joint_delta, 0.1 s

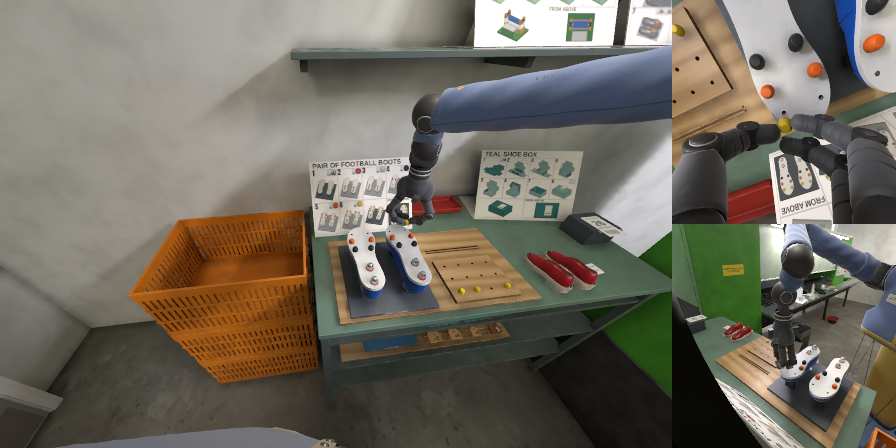R joints 113 15 -114 94 -71 21 77, 787 24 149, 0 1 -100, -2 100 1, 4, tips 0 -16 159, 15 17 161, -15 6 158. Torso joints 663. Base. Camera 137 28 639, 72 29 -64, 37 -93 0

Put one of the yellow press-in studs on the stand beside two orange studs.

R497502500506502495504496t500505498i500494497m500501500 B500500500
